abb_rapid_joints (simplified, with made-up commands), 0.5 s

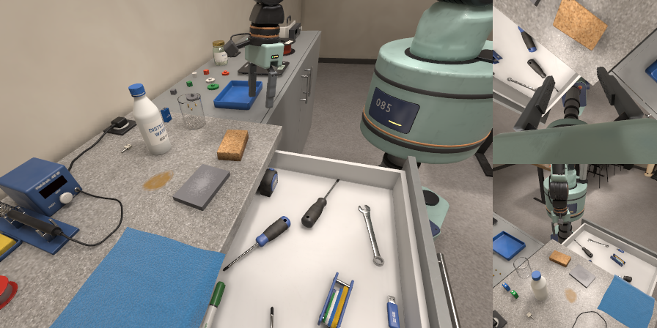R joints 13 32 4 116 0 25 -17, 531 -86 278, 12 1 -99, 11 -99 0, 69. Torso joints 244. Camera 767 415 536, -26 -72 -64, -91 40 -8
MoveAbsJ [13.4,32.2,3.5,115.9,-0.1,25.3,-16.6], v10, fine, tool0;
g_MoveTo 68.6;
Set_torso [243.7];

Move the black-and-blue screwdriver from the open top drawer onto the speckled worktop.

MoveAbsJ [-1.1,40.4,1.9,117.1,0.3,11.5,-7.4], v300, fine, tool0;
g_MoveTo 48.0;
